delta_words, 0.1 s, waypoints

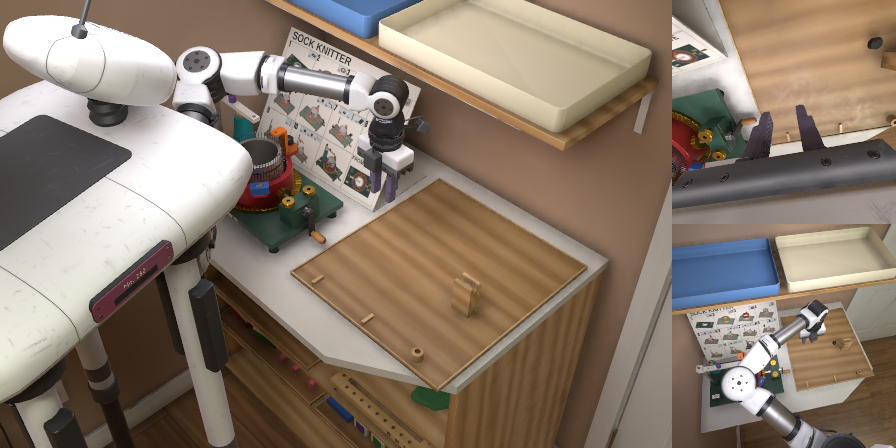R 74 1006 1249, -3 100 1, 67 2 -74, 31. Base. Camera 1179, -1 66 75, 100 2 0

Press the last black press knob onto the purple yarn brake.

R right 63 down 15 near 45 tipaway 1 tipleft 1 B500500500
